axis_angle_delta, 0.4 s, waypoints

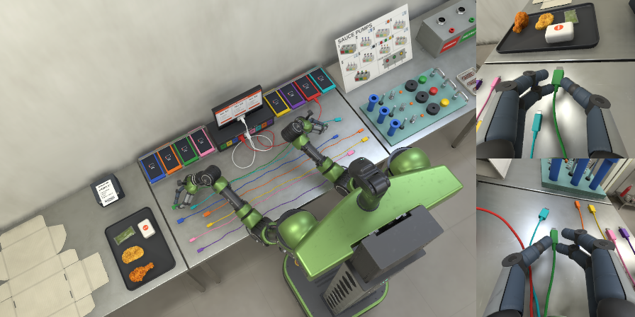R 571 -244 808, -23 -83 -51, -94 6 32, 9, tips 0 -14 146, 12 18 146, -12 6 142. L 571 552 810, -23 82 -52, 95 9 -28, 13, tips 0 16 147, 12 -19 147, -12 -9 144. Base. Camera -211 459 2608, 42 -13 -90, -48 -87 -10

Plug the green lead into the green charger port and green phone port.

right position: 0.8 9.0 7.8; rotation: -0.03 0.05 1.00 26.5; gripper: 0.0; thumb: 0.0 1.3 -0.5; index: 0.0 0.0 0.0; middle: 0.0 -2.6 -1.8
left position: -0.1 -9.9 7.4; rotation: 0.02 0.02 -1.00 26.6; gripper: 0.1; thumb: 0.0 -1.5 -0.5; index: 0.0 0.0 0.0; middle: 0.0 2.8 -1.8
base: 0.0 0.0 0.0
